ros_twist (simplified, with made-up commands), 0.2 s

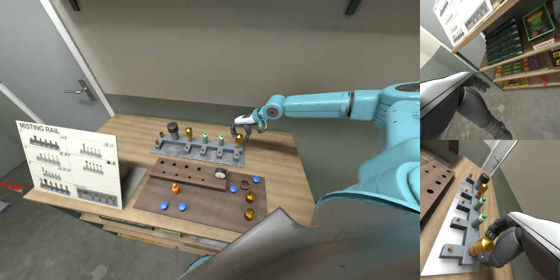R 466 -406 969, -1 0 -100, 94 34 -1, 39, tips 15 20 124, 24 74 125, 6 74 126. L 150 400 754, 0 0 -100, -100 0 0, 96, tips 15 12 123, 21 -106 124, 4 -106 125. Base. Head -30 46. Camera 116 -40 1437, 61 -35 -71, -50 -87 0

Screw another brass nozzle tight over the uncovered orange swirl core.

right_twist: {linear: {x: 0.000, y: -0.002, z: -0.002}, angular: {x: -0.01, y: 0.01, z: 1.08}}
right_gripper: {position: 0.039}
right_thumb: {thumb_x: 0.000, thumb_y: 0.000, thumb_z: 0.000}
right_index: {index_x: 0.000, index_y: 0.000, index_z: 0.000}
right_middle: {middle_x: 0.000, middle_y: 0.000, middle_z: 0.000}
left_twist: {linear: {x: 0.000, y: 0.000, z: 0.000}, angular: {x: 0.00, y: 0.00, z: 0.00}}
left_gripper: {position: 0.096}
left_thumb: {thumb_x: 0.000, thumb_y: 0.000, thumb_z: 0.000}
left_index: {index_x: 0.000, index_y: 0.000, index_z: 0.000}
left_middle: {middle_x: 0.000, middle_y: 0.000, middle_z: 0.000}
cmd_vel: {linear: {x: 0.000, y: 0.000}, angular: {z: 0.00}}
head: {pan: 0.00, tilt: 0.00}
